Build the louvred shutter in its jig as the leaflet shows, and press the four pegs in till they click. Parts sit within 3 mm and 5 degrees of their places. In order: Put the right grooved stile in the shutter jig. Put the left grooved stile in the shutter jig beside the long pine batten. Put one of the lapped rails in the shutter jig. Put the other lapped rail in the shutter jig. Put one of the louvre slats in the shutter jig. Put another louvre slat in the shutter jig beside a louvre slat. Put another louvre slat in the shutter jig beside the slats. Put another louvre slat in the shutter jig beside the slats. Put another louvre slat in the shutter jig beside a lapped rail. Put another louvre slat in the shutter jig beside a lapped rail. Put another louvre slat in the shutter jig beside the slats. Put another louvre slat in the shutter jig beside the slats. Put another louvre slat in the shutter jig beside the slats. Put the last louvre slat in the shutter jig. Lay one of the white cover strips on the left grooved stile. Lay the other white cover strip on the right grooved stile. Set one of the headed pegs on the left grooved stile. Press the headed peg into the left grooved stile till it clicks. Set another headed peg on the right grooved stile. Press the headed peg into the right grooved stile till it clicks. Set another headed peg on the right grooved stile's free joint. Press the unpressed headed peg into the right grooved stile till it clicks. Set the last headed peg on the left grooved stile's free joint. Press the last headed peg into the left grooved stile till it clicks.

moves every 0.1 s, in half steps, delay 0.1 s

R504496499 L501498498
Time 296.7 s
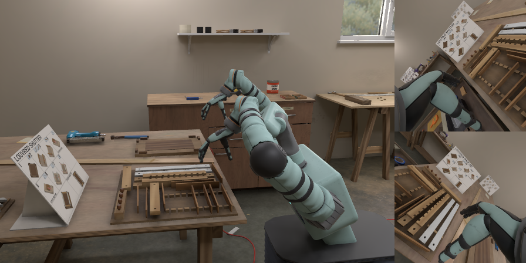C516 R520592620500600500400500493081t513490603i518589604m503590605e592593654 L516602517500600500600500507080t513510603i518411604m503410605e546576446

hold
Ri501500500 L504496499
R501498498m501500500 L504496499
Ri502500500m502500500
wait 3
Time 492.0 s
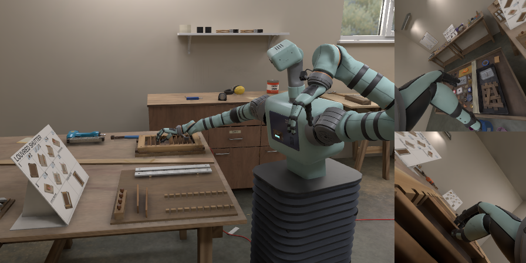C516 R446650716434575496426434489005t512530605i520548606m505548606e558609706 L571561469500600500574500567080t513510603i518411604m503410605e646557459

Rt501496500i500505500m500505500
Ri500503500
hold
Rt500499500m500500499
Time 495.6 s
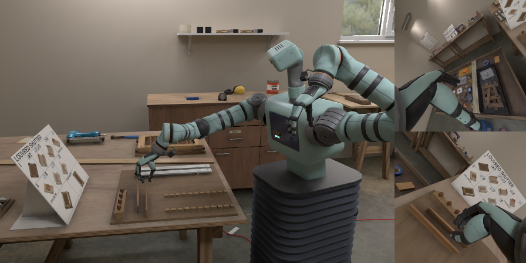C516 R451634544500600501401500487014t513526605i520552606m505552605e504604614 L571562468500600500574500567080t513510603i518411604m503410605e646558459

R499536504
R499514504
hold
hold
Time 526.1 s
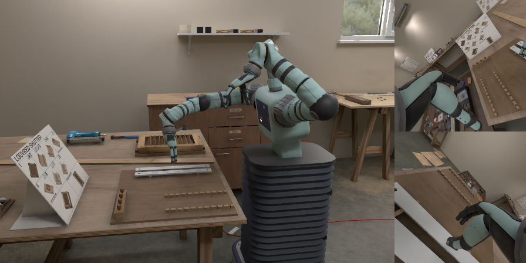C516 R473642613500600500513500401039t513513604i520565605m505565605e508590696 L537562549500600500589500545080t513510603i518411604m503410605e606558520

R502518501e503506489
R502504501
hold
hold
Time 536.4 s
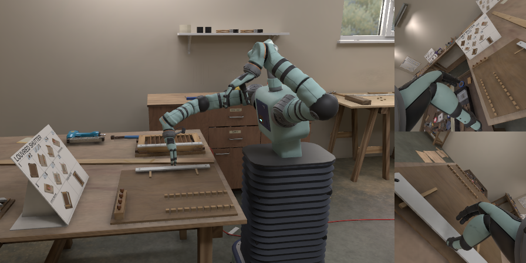C516 R471647627500600500513500401041t512512605i520566606m506566605e507593708 L537561549500600500589500545080t513510603i518411604m503410605e606558520

hold
hold
R501496504
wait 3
R498512501t500501500i500499500m500499500
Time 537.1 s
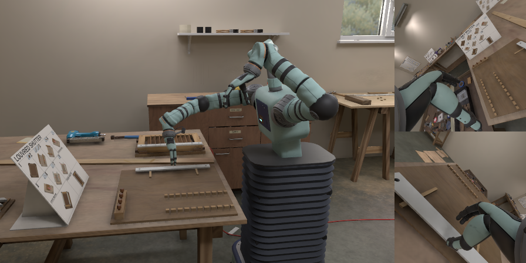C516 R471647627500600500513500401041t512512605i520566606m506566605e507593708 L537561549500600500589500545080t513510603i518411604m503410605e606558520

R494526502
R496528501
R501526502
R502514501
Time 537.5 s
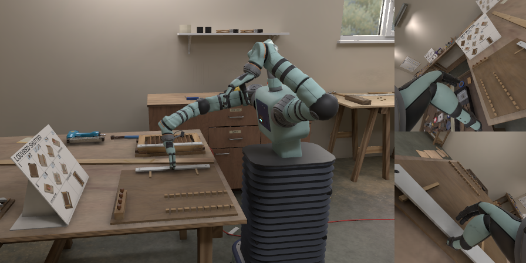C516 R470653627501600500513500401040t512513605i520566606m506565605e508596706 L536561549500600500589500545080t513510603i518411604m503410605e606558520

hold
hold
Rt500503500i500496500m500497500
Rt500505500i500494500m500495500
Rt500505500i500494500m500495500
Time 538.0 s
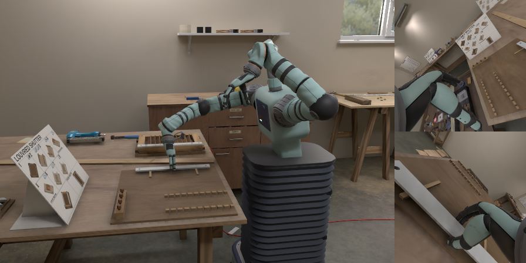C516 R470655627500600500513500401036t512515605i520564606m506564605e508597706 L537561549500600500589500545080t513510603i518411604m503410605e606558520

Rt500505500i500493500m500495500
Rt500501500i500497500m500499500
Rt501506499i500496499m500497499
Rt501512497i499494498m500496498
Rt501515497i499493498m500494498
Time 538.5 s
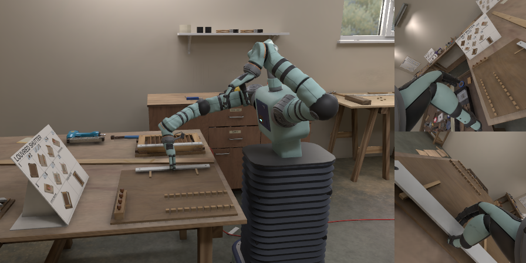C516 R470654627500600500513500401031t513516605i520560606m506560606e508597706 L537561549500600500589500545080t513510603i518411604m503410605e606558520

hold
R502482501t501515497i499491498m499493498
R502464501
R503448503
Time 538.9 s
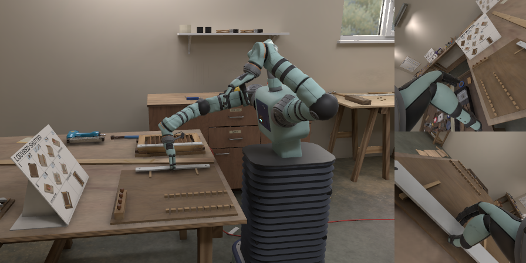C516 R470653627500600500513500401029t512518604i520559606m506560605e508597706 L536561549500600500589500545080t513510603i518411604m503410605e606558520

R501434504500502500500e494460508
R501414510500506500500e492444517
R500400521500516500500
R497424549500536500500
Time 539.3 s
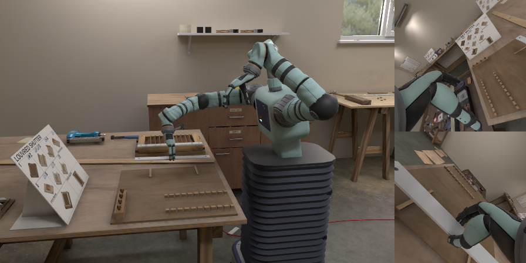C516 R470642627500600500512500401029t512518605i520559606m505559605e507588709 L536561549500600500589500545080t513510603i518411604m503410605e606558520

R496460576500554500500
R495484587499564498500
R493492587498566499500
R493496585499564498500
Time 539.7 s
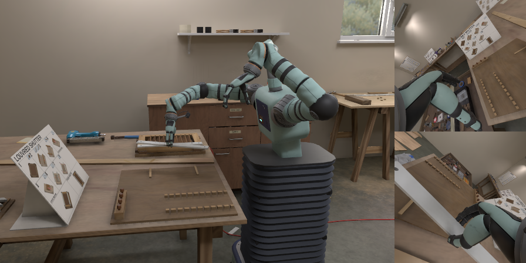C516 R468629642500600501474500404029t512518605i520559606m505559605e509575727 L537561550500600500589500545080t513510603i518411604m503410605e606558520

R494498583499564498500
R494498583500566500500
R493496585502566499500
R493496585502566499500e524474533
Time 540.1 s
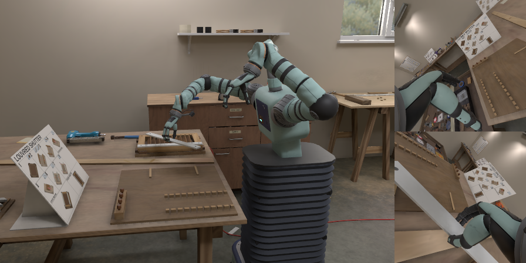C516 R466629660500600500430500428029t512518605i520559606m505559605e515567741 L537561549500600500589500545080t513510603i518411604m503410605e606558520

R493498585500566500500e523478529
R493496585500566500500
R493498585502566499500
R491498586502566499500
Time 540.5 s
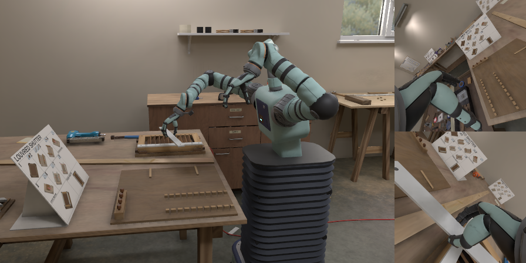C516 R464629679500600499404500471029t512518605i520559606m505559605e521562749 L537561550500600500589500545080t513510603i518411604m503410605e606558520

R491498586502566499500
R493496585502566499500
R493496585502566499500
R493498585502566499500
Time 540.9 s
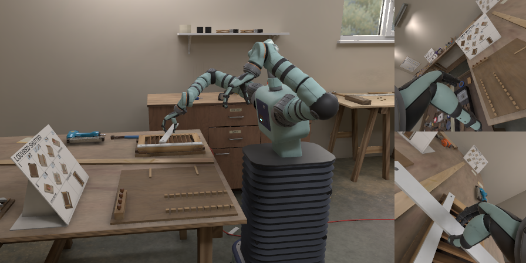C516 R462629698500600499402500521029t512518605i520559606m505559605e525560753 L536561550500600500589500545080t513510603i518411604m503410605e606558520

R493498585501566498500e500488494
R493496585501566498500
R492496583502566499500
R492496583502566499500
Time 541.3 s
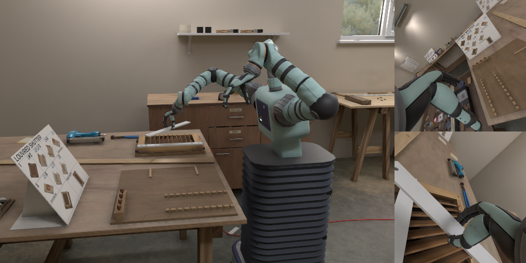C516 R460629717500600499424501565029t512518605i520559606m505559605e526558754 L537561550500600500589500545080t513510603i518411604m503410605e606558520

R494500583502566499500
R493510581501562498500
R493522572501556498500
R496540553502542499500
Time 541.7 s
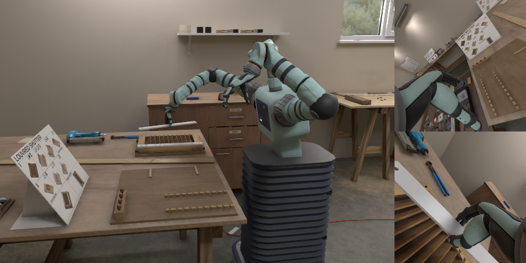C516 R458630735500600499464501593029t512518605i520559606m505559605e525558753 L537561550500600500589500545080t513510603i518411604m503410605e606558520

R499552534502528499500
R500548516500514500500
R502536506
R504518499
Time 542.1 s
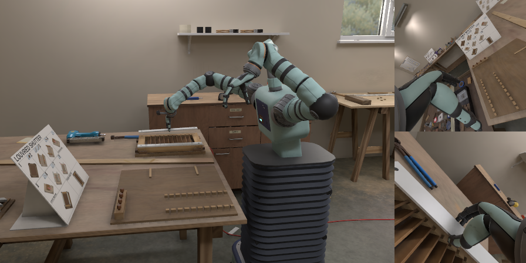C516 R457639743501600500487500599029t512518605i520559606m505559605e521564750 L536561550500600500589500545080t513510603i518411604m503410605e606558520

hold
hold
hold
hold
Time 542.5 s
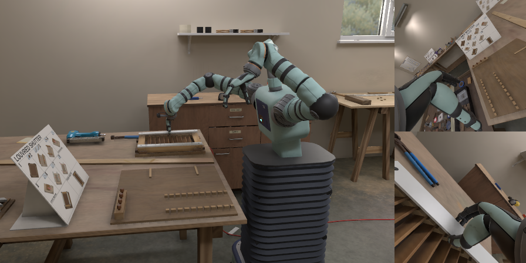C516 R458643743500600499487501599029t512518605i520559606m505559605e521565750 L537561550500600500589500545080t513510603i518411604m503410605e606558520

hold
hold
R502496499
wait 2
R502504499501502502500
R504512499501502504500
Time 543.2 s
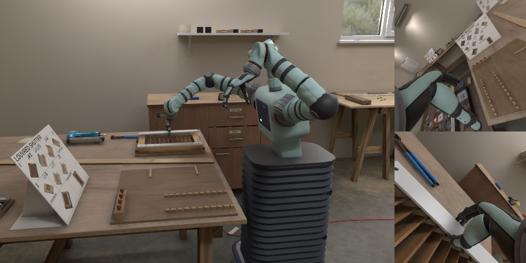C516 R457643743500600500487500599029t512518605i520559606m505559605e521565750 L537561550500600500589500545080t513510603i518411604m503410605e606558520

R504510501
R502506501
R502504499
R502502499
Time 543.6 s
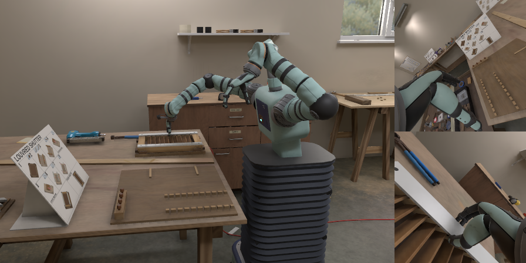C516 R458646743499600500488500599029t512518605i520559606m505559605e520567750 L536561550500600500589500545080t513510603i518411604m503410605e606558520

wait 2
Rt501508498i499496499m500497499
Rt500500499i500499500m500499500
Rt500499500i500501500m500501500
Rt500499500i500502500m500502500
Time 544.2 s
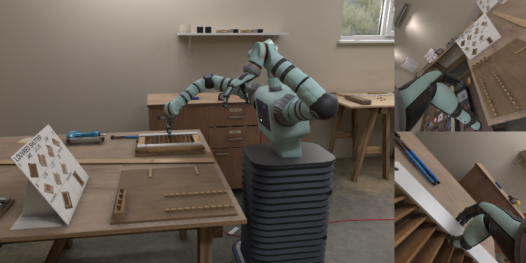C516 R458646743499600500488500599030t512516604i520559606m505560605e520567750 L537561550500600500589500545080t513510603i518411604m503410605e606558520

Rt500499500i500503500m500503500
Rt500498500i500503500m500503500
Rt500496500i500506500m500505500
hold
Rt501498500i500503500
